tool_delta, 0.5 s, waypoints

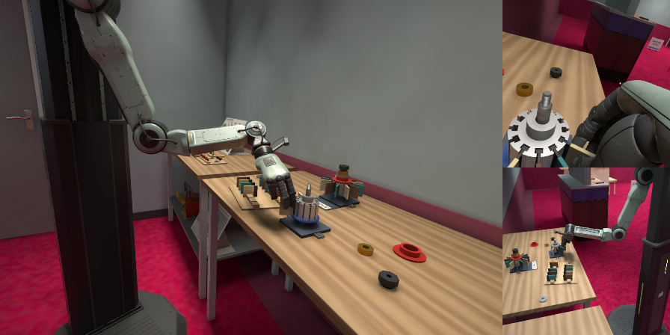R 132 288 718, 34 94 -5, 13 -10 -99, 6, tips 19 43 148, 31 68 150, 8 67 150, -13 51 67. Base. Camera 372, 1 24 97, 100 -6 0

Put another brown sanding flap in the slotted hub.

R503501491500500500508t500497500i500504500m500505500r500498510 B500500500
